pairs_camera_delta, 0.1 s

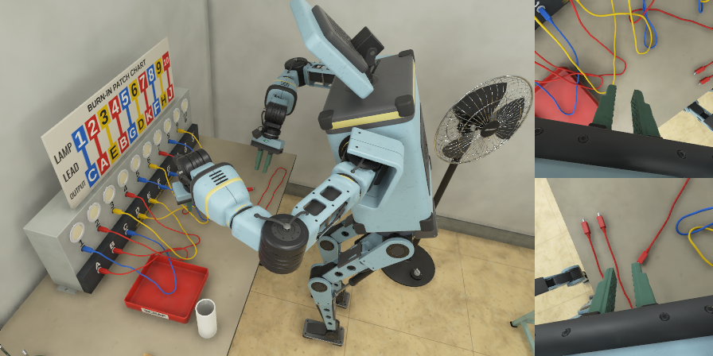R -22 -36 1398, -25 93 28, -89 -34 31, 22. L -212 81 1113, -16 53 83, 91 -25 34, 22. Base. Camera 1016, 5 -74 -67

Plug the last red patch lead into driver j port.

R: position x=-11 y=+49 z=-34 rotation rx=-1.2 ry=-2.4 rz=-1.1 | L: position x=+15 y=+31 z=-36 rotation rx=-2.1 ry=+5.0 rz=+3.2 | base forward=+0 left=+0 turn_left=+0.0
